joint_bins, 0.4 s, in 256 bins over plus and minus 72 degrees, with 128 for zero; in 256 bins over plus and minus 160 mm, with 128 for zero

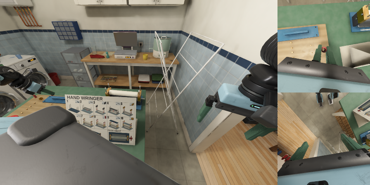R joints 101 29 -62 116 -76 115 -90, 346 -116 1193, 0 0 -100, 0 100 0, 110. L joints 52 114 -74 78 -39 45 -51, 259 773 1044, 50 2 -87, 3 -100 0, 15. Torso joints 506. Base. Head 27 40. Camera 105 39 1441, 68 35 -64, 45 -89 0

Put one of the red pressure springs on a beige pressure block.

128 128 128 128 128 128 128 255 114 131 152 148 115 125 149 16 128 128 128 128 128 128
